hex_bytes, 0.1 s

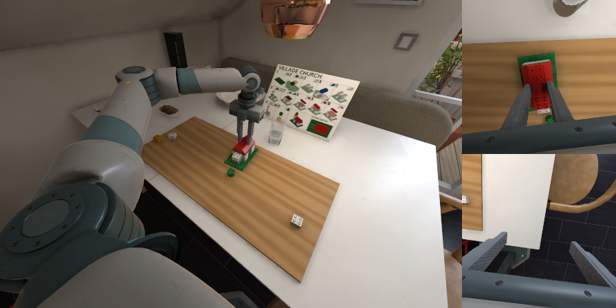R 470 244 11, 0 100 0, 78 0 -62, 128. L 58 479 597, 0 100 0, 85 0 -52, 33. Base. Head 38 43. Camera 575, 0 69 73, 100 0 0

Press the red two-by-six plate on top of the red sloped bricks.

8008008008008008000008027FB7E1800800800B04800800800800800
